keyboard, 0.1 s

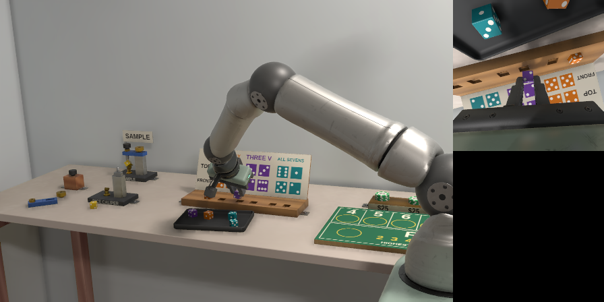R 7 518 1641, 19 71 68, -89 -17 43, 17. Base. Camera 1374, -1 24 97, 100 5 0

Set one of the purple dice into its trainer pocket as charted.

> x17
